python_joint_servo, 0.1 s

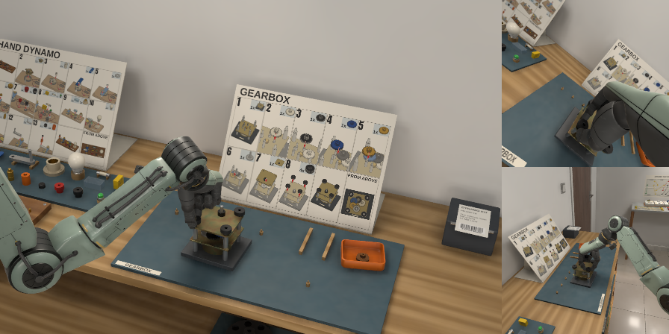R joints 49 11 111 27 -95 -38, 487 -301 980, 1 1 -100, 100 -3 1, 8, tips 19 37 148, 21 77 150, 8 52 86, -13 48 76. Torso joints 735. Camera -777 -711 1944, 83 19 -53, 25 -97 4
arm.servo_j([0.848, 0.198, 1.938, 0.468, -1.650, -0.659])
arm.gripper.move(0.008)
arm.move_thumb(0.019, 0.037, 0.148)
arm.move_index(0.021, 0.077, 0.150)
arm.move_middle(0.008, 0.052, 0.086)
arm.move_ring(-0.013, 0.048, 0.076)
torso.move(0.735)

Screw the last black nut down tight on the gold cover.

arm.servo_j([0.779, 0.129, 2.030, 0.261, -1.547, -0.353])
arm.gripper.move(0.000)
arm.move_thumb(0.022, 0.049, 0.145)
arm.move_index(0.022, 0.061, 0.145)
arm.move_middle(0.008, 0.052, 0.082)
arm.move_ring(-0.013, 0.048, 0.074)
